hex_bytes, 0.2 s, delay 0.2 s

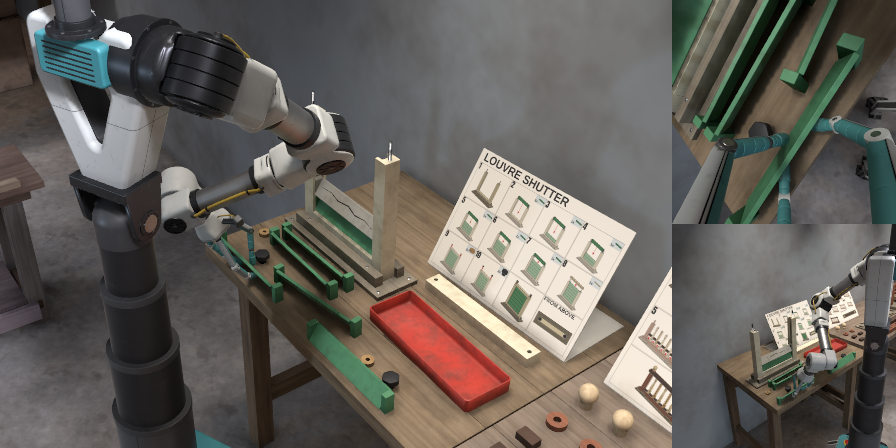R -191 1179 1576, 47 84 26, -67 54 -51, 38, tips 0 1 200, 33 20 199, -31 19 199. Base. Camera 1206, 0 56 83, 100 0 0

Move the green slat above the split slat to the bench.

7F681774B800800800B3480075A7FA85382D8007BA824800800800800
